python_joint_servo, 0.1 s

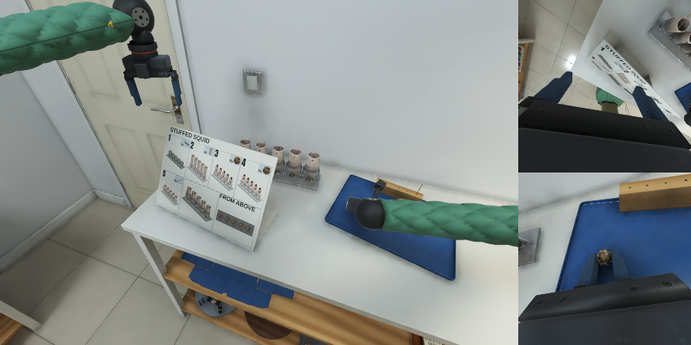R joints 73 65 -104 124 11 -74 -77, 722 -371 21, 75 -28 -60, -35 -94 0, 25. L joints 105 50 -92 97 -79 98 -133, 806 298 375, 0 0 -100, 0 -100 0, 110. Torso joints 726. Base. Camera 149 -1 636, 77 0 -63, 0 -100 0
right.servo_j([1.282, 1.127, -1.814, 2.157, 0.190, -1.293, -1.347])
right.gripper.move(0.025)
left.servo_j([1.838, 0.879, -1.614, 1.692, -1.387, 1.707, -2.320])
left.gripper.move(0.110)
torso.move(0.726)
base.move(0.000, 0.000, 0.000)

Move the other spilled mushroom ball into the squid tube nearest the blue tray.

right.servo_j([1.283, 1.128, -1.813, 2.157, 0.192, -1.292, -1.348])
right.gripper.move(0.040)
